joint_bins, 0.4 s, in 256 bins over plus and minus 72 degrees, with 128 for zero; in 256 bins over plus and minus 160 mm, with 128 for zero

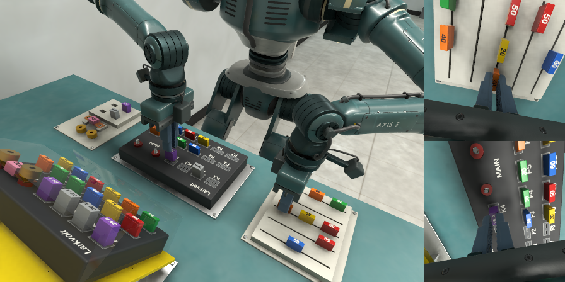R joints 91 13 -102 86 -89 78 -17, 464 -4 891, 0 0 -100, -100 0 0, 8. L joints 54 56 -65 108 69 -90 138, 422 265 838, 0 0 -100, 100 0 0, 8. Torso joints 384. Base. Camera 815 303 1265, -68 -39 -61, -54 84 7

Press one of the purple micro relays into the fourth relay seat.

128 128 128 128 128 128 128 1 128 128 128 128 128 128 128 0 128 128 128 128
